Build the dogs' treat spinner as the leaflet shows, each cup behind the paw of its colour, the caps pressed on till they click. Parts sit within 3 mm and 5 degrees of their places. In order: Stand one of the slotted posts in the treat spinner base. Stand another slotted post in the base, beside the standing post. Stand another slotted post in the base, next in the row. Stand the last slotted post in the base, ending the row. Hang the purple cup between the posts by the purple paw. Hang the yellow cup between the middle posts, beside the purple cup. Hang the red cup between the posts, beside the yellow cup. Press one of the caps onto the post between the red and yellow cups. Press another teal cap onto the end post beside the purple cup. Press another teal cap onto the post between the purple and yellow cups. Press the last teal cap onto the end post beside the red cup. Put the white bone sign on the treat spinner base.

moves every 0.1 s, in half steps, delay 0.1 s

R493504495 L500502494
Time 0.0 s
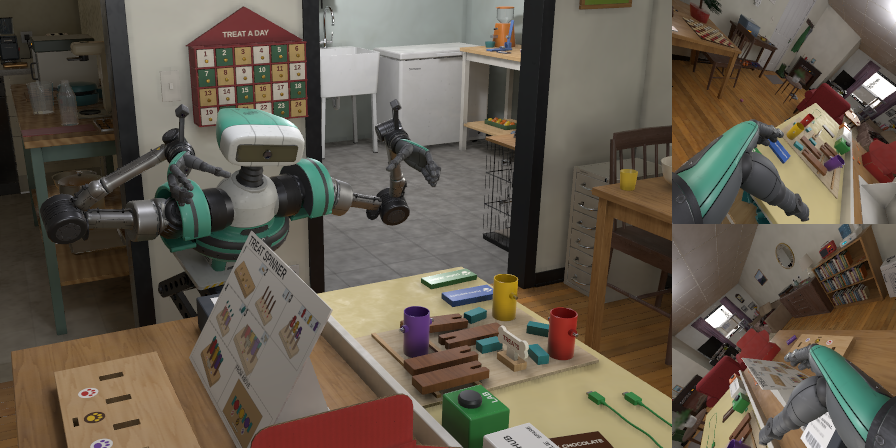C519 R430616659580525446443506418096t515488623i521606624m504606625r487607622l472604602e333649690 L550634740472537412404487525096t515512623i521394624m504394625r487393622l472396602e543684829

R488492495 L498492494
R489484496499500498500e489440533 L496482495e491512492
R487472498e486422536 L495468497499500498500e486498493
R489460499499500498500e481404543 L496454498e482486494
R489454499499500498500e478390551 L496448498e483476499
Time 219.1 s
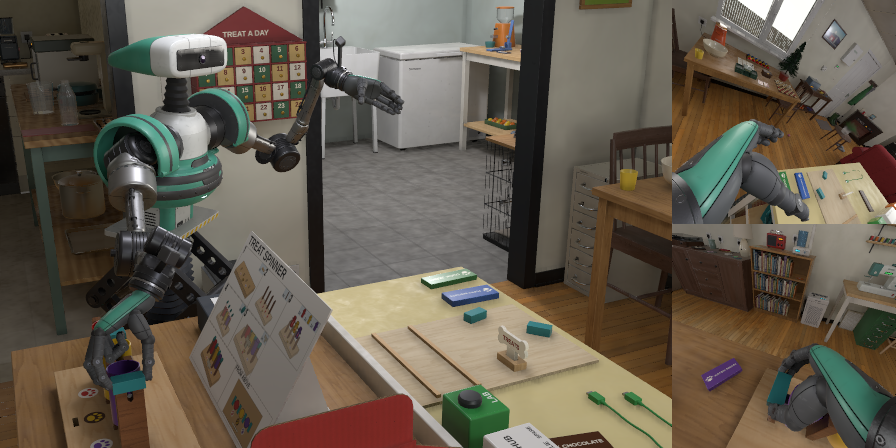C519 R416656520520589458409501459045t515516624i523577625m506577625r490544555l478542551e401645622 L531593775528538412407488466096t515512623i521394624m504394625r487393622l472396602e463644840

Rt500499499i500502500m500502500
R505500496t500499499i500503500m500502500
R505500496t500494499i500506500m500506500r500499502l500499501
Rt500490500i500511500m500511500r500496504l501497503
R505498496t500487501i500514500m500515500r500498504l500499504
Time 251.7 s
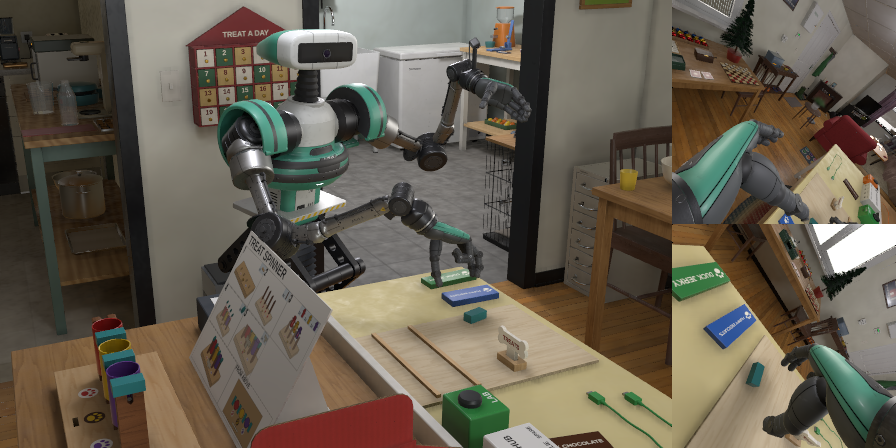C519 R569671650519594471589495545078t515500624i524593625m506594625r490541566l478539559e463656673 L611594751490538408401488505096t515512623i521394624m504394625r487393622l472396602e574643837

R543562516498476507500
R535552512497480505500
R521532506498488504500
R509514498
hold
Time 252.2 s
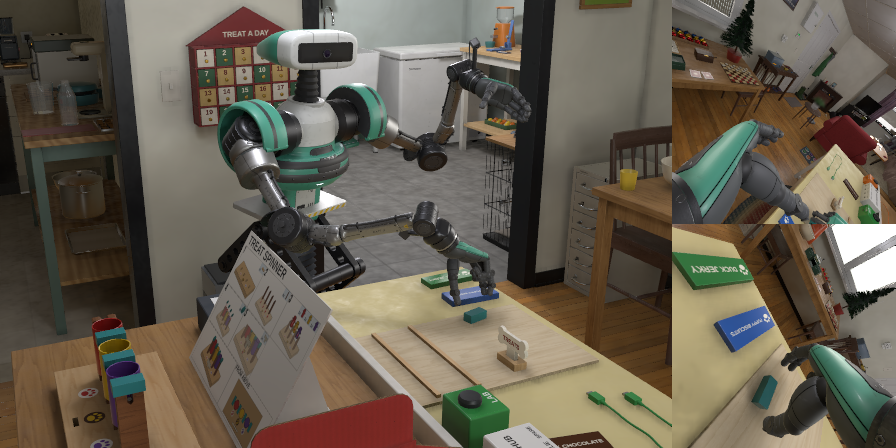C519 R577682654519594472580501560078t515500624i524593625m506594625r490541566l478539559e473653676 L611594751490538408401488505096t515512623i521394624m504394625r487393622l472396602e574643837

hold
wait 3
R502506493
hold
hold
hold
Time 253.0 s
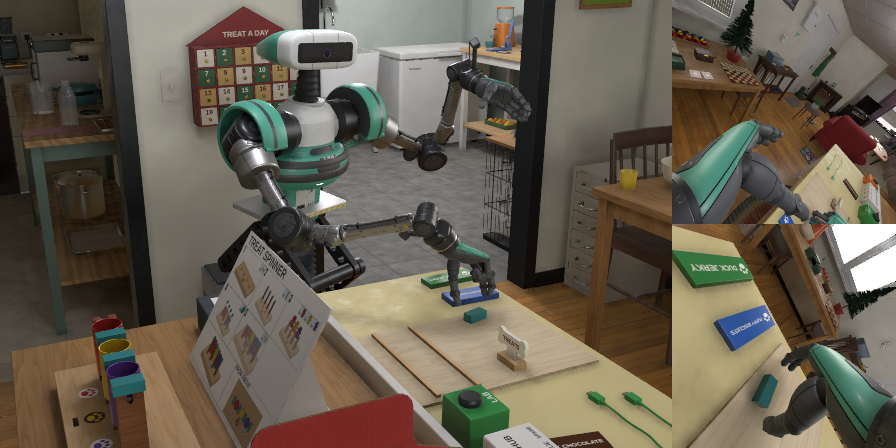C519 R577682654519594472581501559078t515500624i524593625m506594625r490541566l478539559e473653676 L611594751490538408401488505096t515512623i521394624m504394625r487393622l472396602e574643837

R503516495500498500500t500507500i500494500m500495500
R506528495
R508534493502498499500t500507500i500494500m500495500
R508532493t500506500i500494500m500495500
R506530492t500506500i500494500m500495500
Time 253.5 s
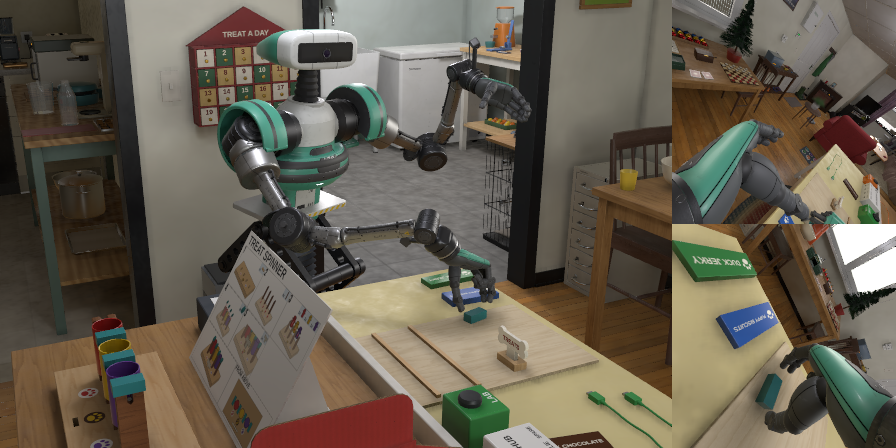C519 R578687653520594473580500560066t515507624i524587625m506588625r490541566l478539559e474653676 L611594751490538408401488505096t515512623i521394624m504394625r487393622l472396602e574643837

R506528492t500506500i500495500m500495500
R505524493t500505500i500495500m500495500
R503518495t500505500i500495500m500495500
R502514493i500495500m500495500
R502512493t500504500i500495500m500495500
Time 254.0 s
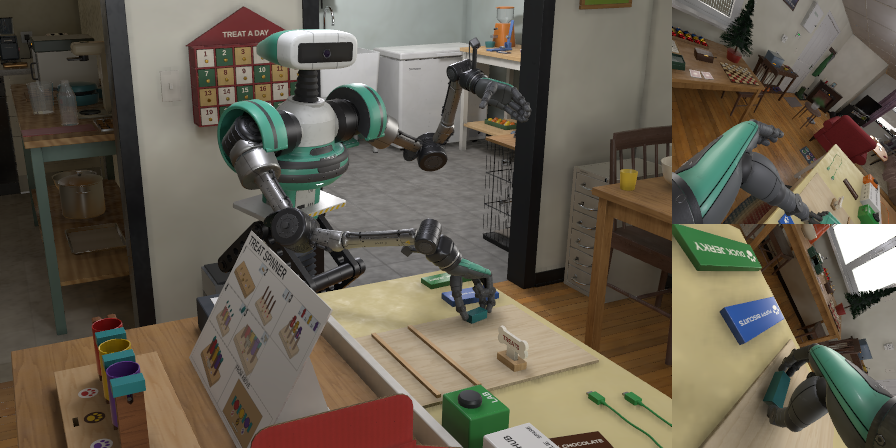C519 R579692653520594473580500560050t515515624i524579625m506581626r490541566l478539559e475654677 L611594751490538408401488505096t515512623i521394624m504394625r487393622l472396602e574643837

Rt500499500i500501500m500495500
Ri499500500m500499500
Rt501517498i499492499m500493498r500500499l501501499
Rt503536491i499483497m500485495r500500497l501501498
Rt505547483i498476494m499478492l501501497
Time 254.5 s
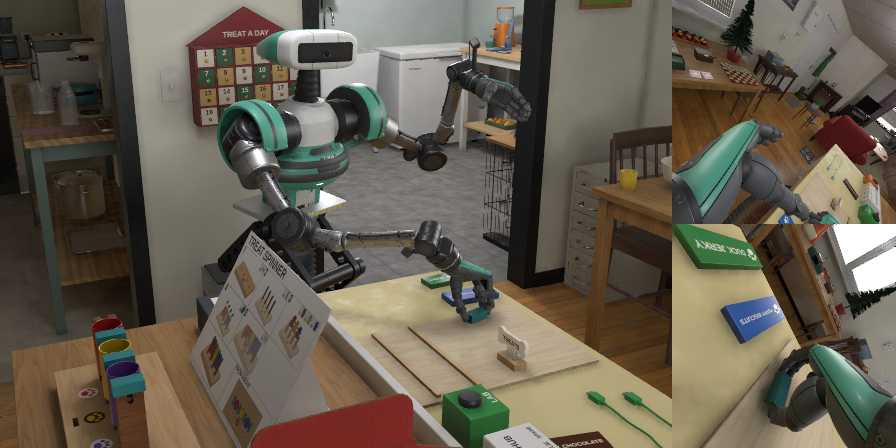C519 R579692653520594473580500560046t515516624i523577625m506577625r490541565l479539559e475654678 L611594751490538408401488505096t515512623i521394624m504394625r487393622l472396602e574643837

Rt504544484r500500497
Rt504545483i498474494m499476492r500500497l500500498
R503504495l500500498
R503500495r500500497l500500498
R502494496
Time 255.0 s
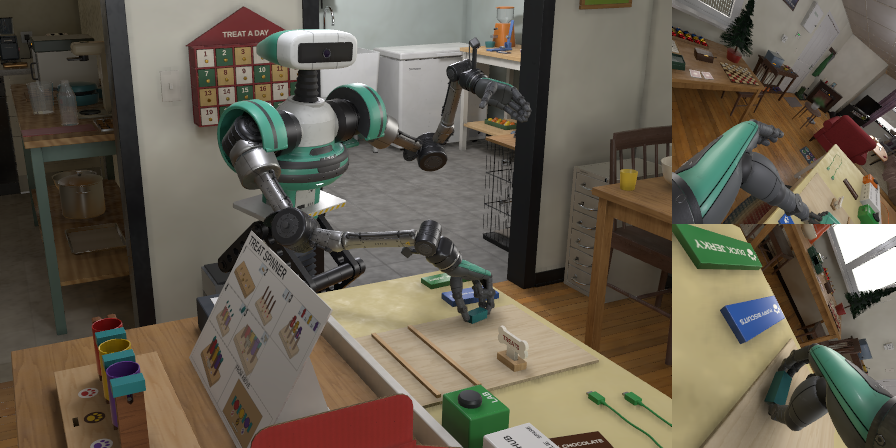C519 R579692653520594473580500560044t515517624i524576626m506577625r490541561l479540555e475654677 L611594751490538408401488505096t515512623i521394624m504394625r487393622l472396602e574643837

R502484496t505546482r500501497l500501498
R502474496
R503468495
R500464494r499501498l500501498
R488452489501500502500
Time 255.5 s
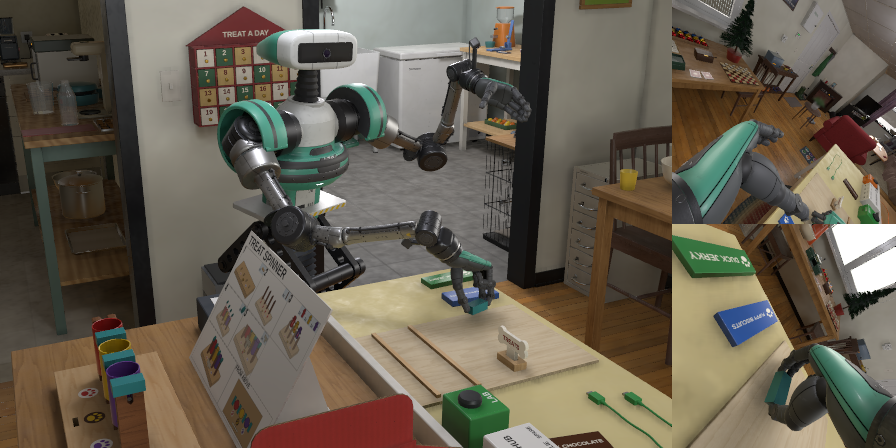C519 R579686653520594473580500560044t514517624i524576626m506577625r490542558l478541553e475653676 L611594751490538408401488505096t515512623i521394624m504394625r487393622l472396602e574643837

R473436484
R455424478503502503500
R442422473
R435422471504502502500
R433424471
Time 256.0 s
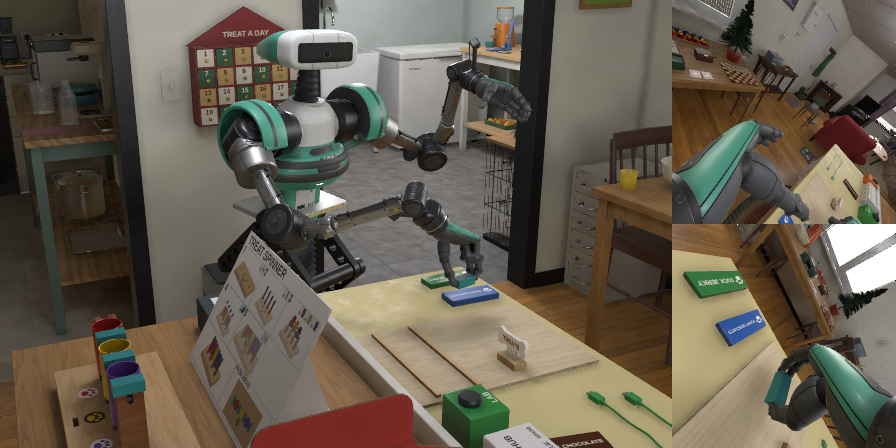C519 R568667649519595474580501559044t514517624i524576626m506577625r490542556l478542551e470650671 L611594751490538408401488506096t515512623i521394624m504394625r487393622l472396602e574643837

R431426470
R430426468503502503500e477484480
R429426466e481482482
R427426468
R429428466504500502500
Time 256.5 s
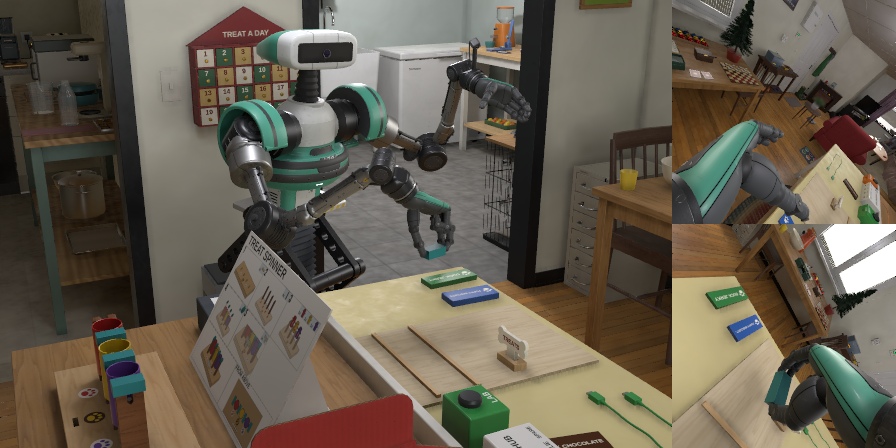C519 R550647642518595475581500558044t514517624i524576626m506577625r490542556l478542551e461646665 L611594751490538408401488506096t515512623i521394624m504394625r487393622l472396602e574643837

R429428466504502502500
R429428466
R430428468503502503500e467452471
R434432470e454440468
R438438471e451436471
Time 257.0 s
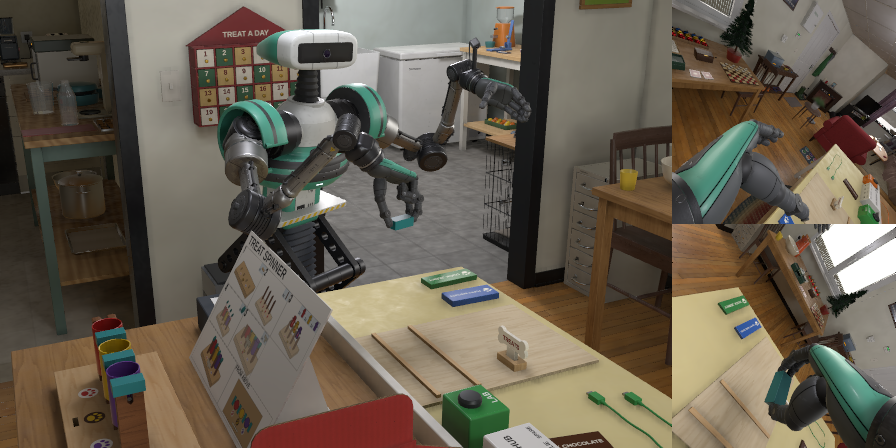C519 R532628635516596476582500557044t514517624i524576626m506577625r490542556l478542551e453638659 L611594751490538408401488506096t515512623i521394624m504394625r487393622l472396602e574643837

R447446475t506546482m499477492r500501500e460446479
R458458478504502502500e471456485
R477476486e488472492
R492492491
hold
